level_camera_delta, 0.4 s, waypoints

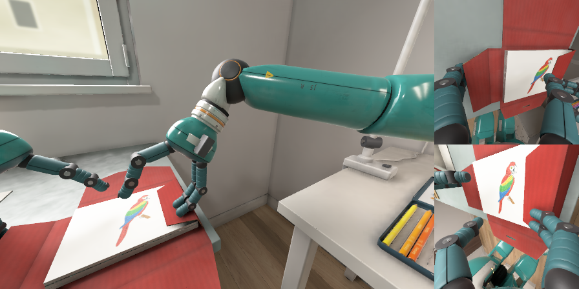R -100 174 215, -54 78 -31, 69 62 37, 80, tips 0 -50 146, 12 47 146, -12 47 146. L -271 190 204, 34 93 17, 81 -38 45, 126, tips 0 75 146, 12 -75 146, -12 -75 146. Base. Head 0 20. Camera 970, 0 34 94, 100 0 0

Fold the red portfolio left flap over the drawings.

R501505501500500500509t500501500i500511500m500508499 L519484511500500500500t500500500i500502501m500502501 B500500500
